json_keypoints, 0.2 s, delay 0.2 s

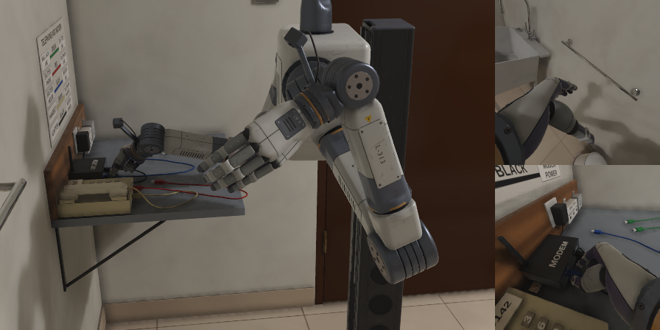R 623 -351 808, 65 7 -76, 10 -99 0, 1, tips 15 36 124, 16 59 125, 7 45 62, -11 43 56, -22 41 51. L 241 501 1167, 72 -39 -57, -43 -90 8, 96, tips 15 12 123, 21 -106 124, 4 -106 125, -13 -107 122, -28 -104 102. Base. Camera 202 1430 1499, 0 -94 -35, -100 0 -2
{"right": {"points": [545.2, -359.4, 899.4, 621.5, -341.0, 808.1, 623.7, -361.7, 808.1], "thumb": [14.9, 36.1, 123.7], "index": [15.7, 58.9, 125.0], "middle": [6.8, 44.9, 62.4], "ring": [-10.6, 43.1, 55.9], "little": [-22.1, 41.3, 51.2]}, "left": {"points": [155.0, 548.7, 1236.2, 216.1, 449.3, 1171.9, 266.1, 553.5, 1162.7], "thumb": [15.0, 12.0, 123.1], "index": [21.1, -105.6, 124.2], "middle": [4.0, -106.2, 125.3], "ring": [-12.6, -106.9, 121.5], "little": [-28.1, -104.4, 102.2]}, "base": [0.0, 0.0, 0.000]}

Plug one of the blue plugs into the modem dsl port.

{"right": {"points": [544.4, -360.1, 899.2, 620.8, -339.7, 808.1, 623.3, -363.7, 808.1], "thumb": [14.1, 33.5, 123.9], "index": [15.6, 62.3, 125.2], "middle": [6.7, 45.0, 62.3], "ring": [-10.8, 43.3, 55.5], "little": [-21.7, 41.3, 51.3]}, "left": {"points": [155.8, 549.0, 1236.4, 216.8, 449.5, 1172.0, 266.8, 553.8, 1162.8]}, "base": [-0.2, -0.1, -0.001]}
